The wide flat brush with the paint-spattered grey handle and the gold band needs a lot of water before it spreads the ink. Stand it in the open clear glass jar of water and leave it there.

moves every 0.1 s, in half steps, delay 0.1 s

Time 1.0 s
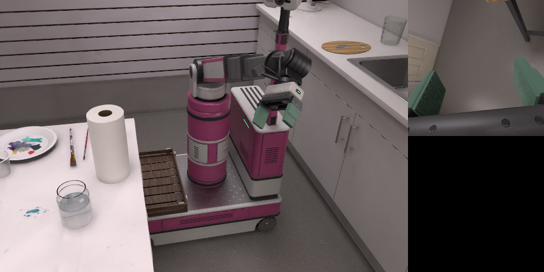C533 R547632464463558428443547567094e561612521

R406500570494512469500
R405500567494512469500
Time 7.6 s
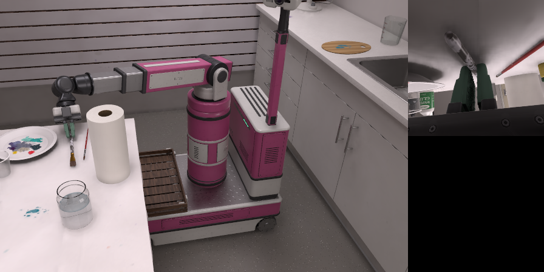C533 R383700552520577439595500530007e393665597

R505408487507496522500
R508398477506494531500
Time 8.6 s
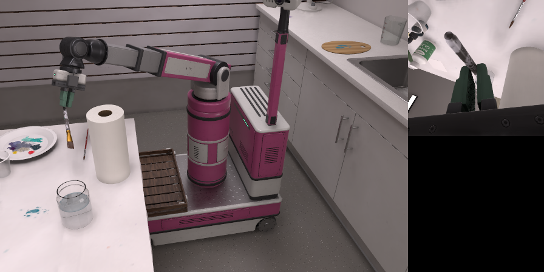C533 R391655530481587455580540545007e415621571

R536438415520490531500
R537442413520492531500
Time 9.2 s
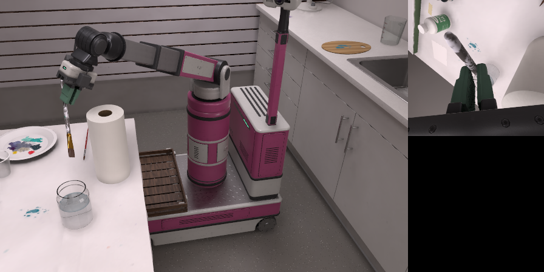C533 R403637502455585471558552562007e436606537

R540464408526492528500
R538468411527492526500
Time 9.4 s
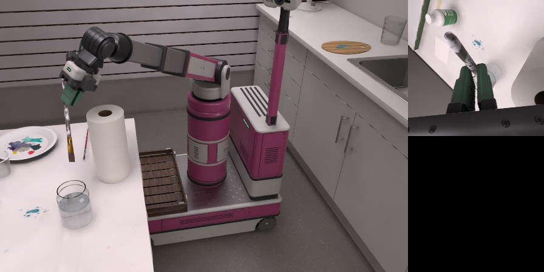C533 R408633492447582477551552569007e442602525

R535476421527494526500
R530480430528496524500
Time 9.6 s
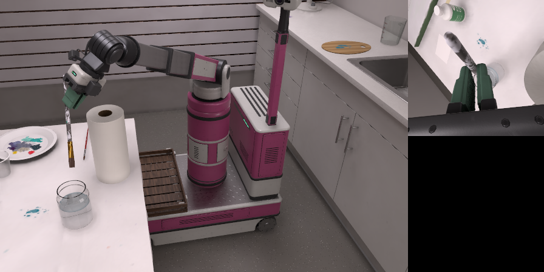C533 R412630483440578484544549575007e449601513

R527486442531496523500
R521488452528496519500
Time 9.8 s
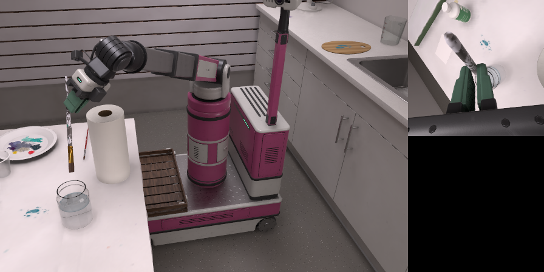C533 R416628475433574491538545581007e455601503

R512494473518496514500
R502496492
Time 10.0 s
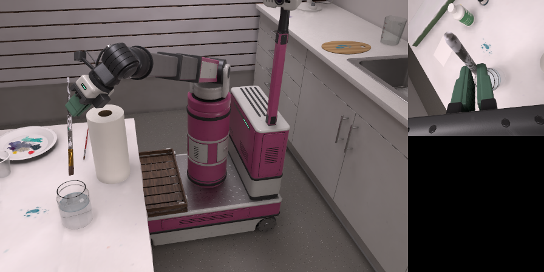C533 R418627470428569498534539586007e460602494

hold
hold
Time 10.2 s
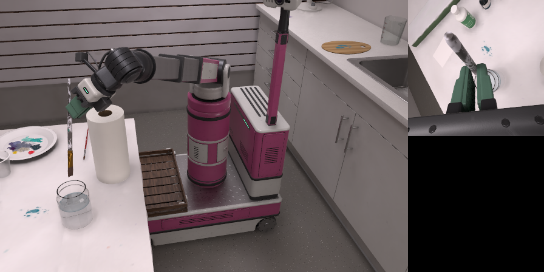C533 R419627468426567499532537587007e461602492

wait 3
R496496503
hold
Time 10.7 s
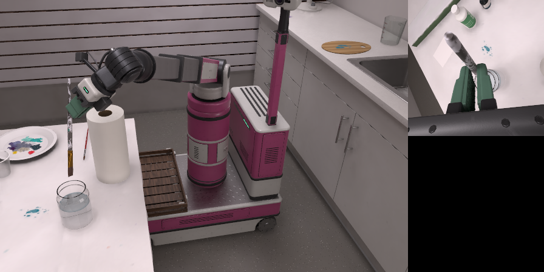C533 R419627468426567499532537587007e461602492

hold
hold
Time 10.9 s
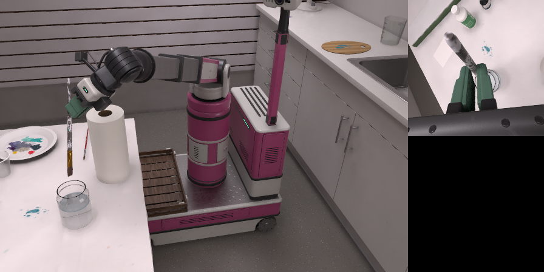C533 R419627468426567499532537587007e460602492

R498522495
R500550487
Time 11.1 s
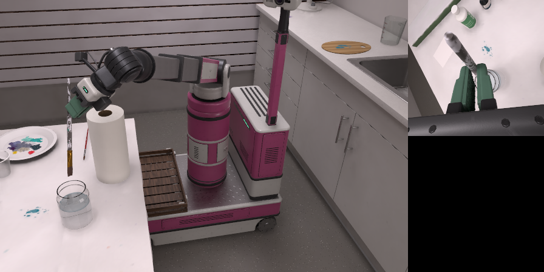C533 R419627468426567499532537587007e460602492

R499572481
R499580481
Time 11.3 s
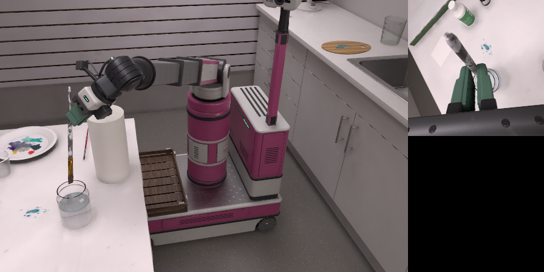C533 R419634466426567499532537587007e461607491

R497580480
R499576481501500498500
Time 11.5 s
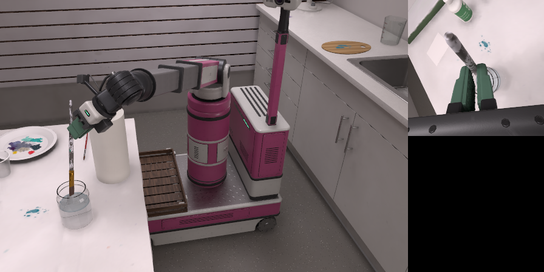C533 R419643464426567499532537587007e460615489

R498564483
R497556485
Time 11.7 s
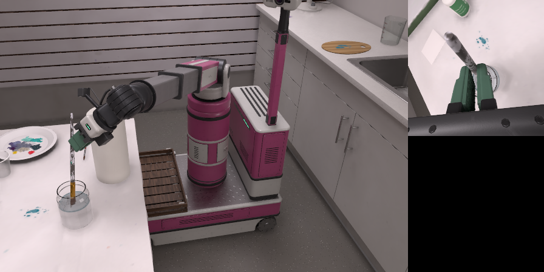C533 R419651462426567499532537587007e460622487

R498546487
R498536490
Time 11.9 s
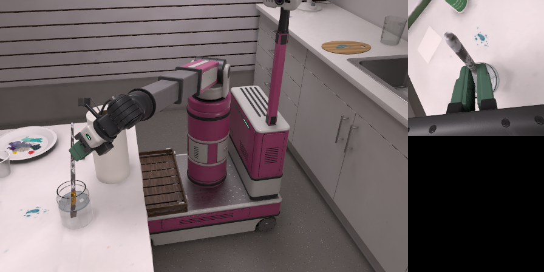C533 R418657460426567499532537587007e460628485

R498518495
hold
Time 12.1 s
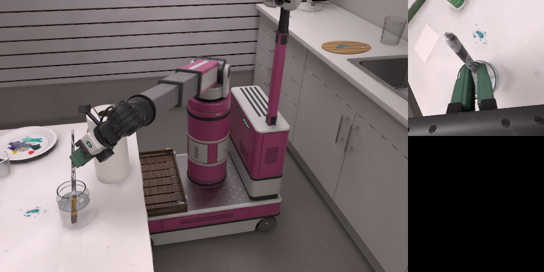C533 R418660459426567499532537587007e460632484

hold
hold
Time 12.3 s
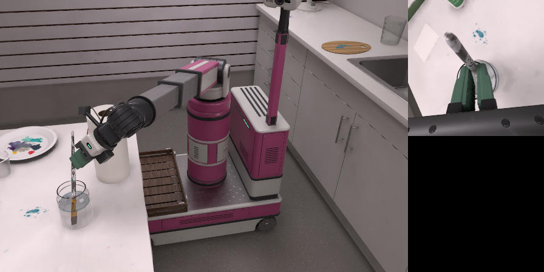C533 R418661459426567499532537587007e460633484

R499498502500500500540
R499498502500500500540
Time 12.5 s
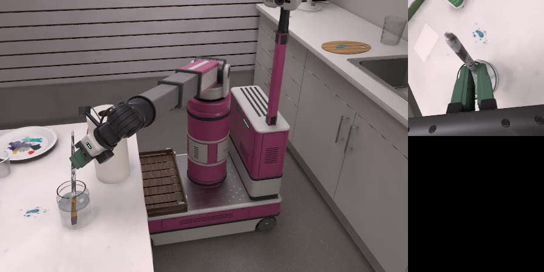C533 R418661459426567499532537587007e460633484

R498496504500500500540
R498496504500500500540
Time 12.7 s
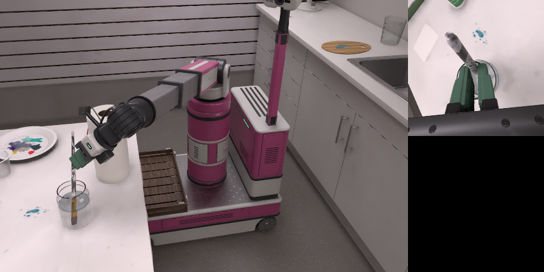C533 R418661459426567499532537587025e460633484

hold
hold
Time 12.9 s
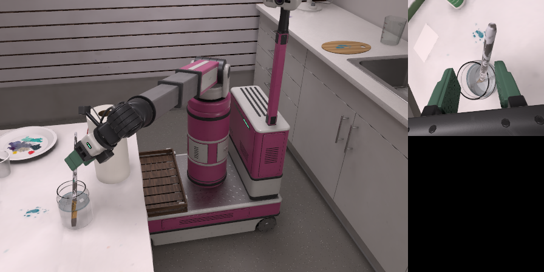C533 R418661459426567499532536587049e460633484

R513488498500500500531
R539474491
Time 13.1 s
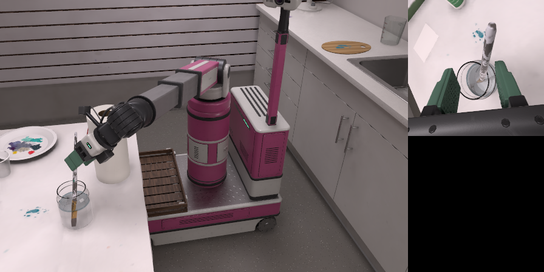C533 R418661459426567499532536587064e460633484

R559460486500500500515
R568450482
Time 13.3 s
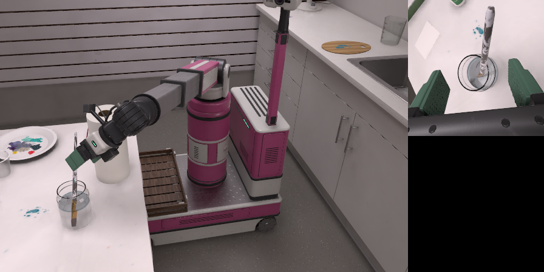C533 R424658458426567499532536587093e463631483

R566446478
R559446479
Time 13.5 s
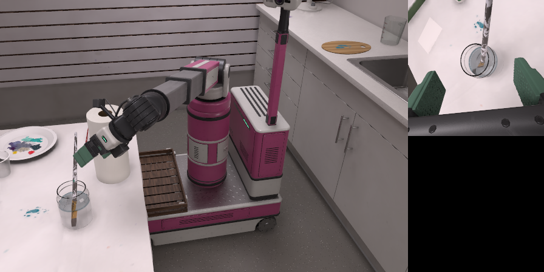C533 R431652456426567499532536587094e470626481

R542458484
R519478494
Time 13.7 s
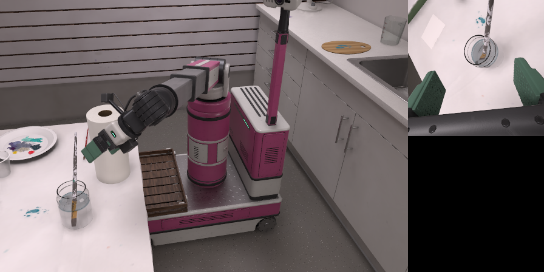C533 R437647453426567499532536587094e476621479

R503494499
hold
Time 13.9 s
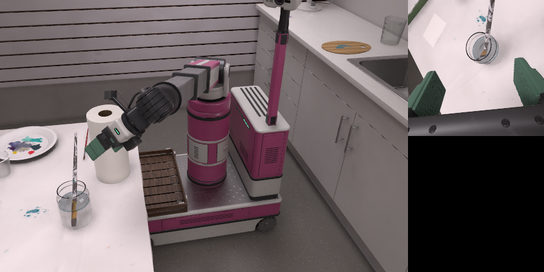C533 R438646453426567499532536587094e478619478

hold
hold
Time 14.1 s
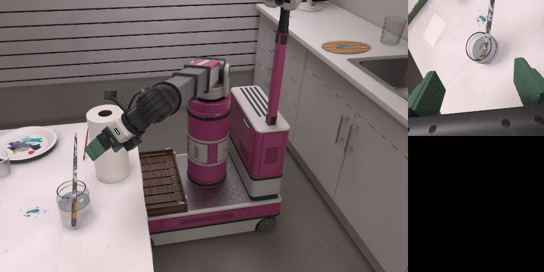C533 R438646453426567499532536587094e478619477

hold
R499496502
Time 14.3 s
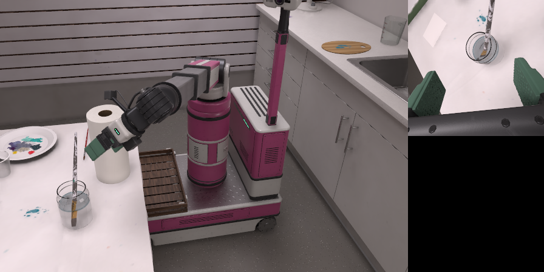C533 R438646453426567499532536587094e478619477

hold
hold
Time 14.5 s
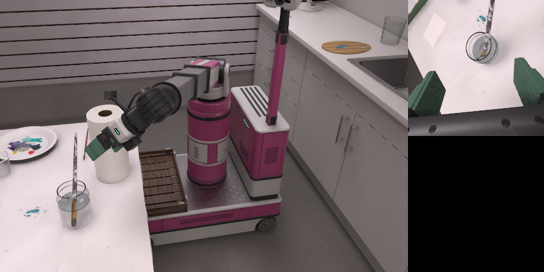C533 R438646453426567499532536587094e478619477

done
